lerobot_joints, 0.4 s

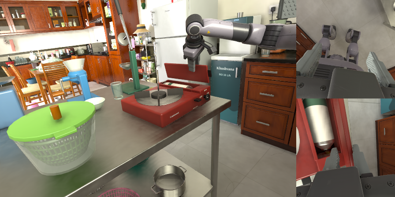R joints 81 81 -66 87 -126 108 -148, 385 -647 178, -5 -54 -84, -58 -67 46, 30. L joints 139 4 -97 77 -42 97 -106, 341 -16 350, 0 0 -100, 0 -100 0, 94. Torso joints 303. Camera 483 171 338, 16 -92 -35, -99 -12 -11
{"right_j1.pos": 81.1, "right_j2.pos": 80.8, "right_j3.pos": -66.3, "right_j4.pos": 86.7, "right_j5.pos": -126.2, "right_j6.pos": 108.2, "right_j7.pos": -148.1, "right_grip.pos": 32, "left_j1.pos": 138.9, "left_j2.pos": 4.0, "left_j3.pos": -97.4, "left_j4.pos": 77.4, "left_j5.pos": -41.6, "left_j6.pos": 97.5, "left_j7.pos": -106.4, "left_grip.pos": 100, "t1.pos": 302.8}

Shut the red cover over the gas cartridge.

{"right_j1.pos": 77.8, "right_j2.pos": 71.7, "right_j3.pos": -71.8, "right_j4.pos": 85.4, "right_j5.pos": -136.3, "right_j6.pos": 113.1, "right_j7.pos": -143.9, "right_grip.pos": 32, "left_j1.pos": 138.9, "left_j2.pos": 4.0, "left_j3.pos": -97.4, "left_j4.pos": 77.4, "left_j5.pos": -41.6, "left_j6.pos": 97.5, "left_j7.pos": -106.4, "left_grip.pos": 100, "t1.pos": 302.7}
